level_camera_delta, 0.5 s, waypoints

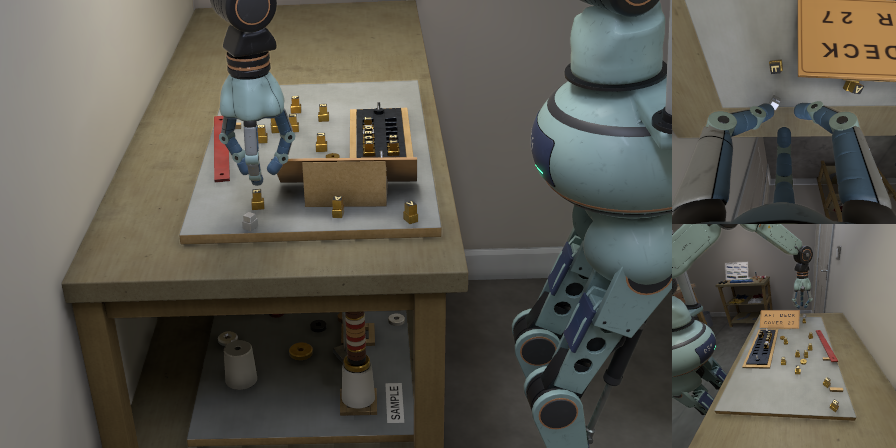R -141 615 1275, 0 100 0, 85 0 -53, 28, tips 0 -22 147, 19 11 147, -19 11 147. Base. Camera 722, -2 49 87, 100 4 0

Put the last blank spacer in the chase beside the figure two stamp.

R486535486499492501501t500500500i500500500m500500500 B500500500
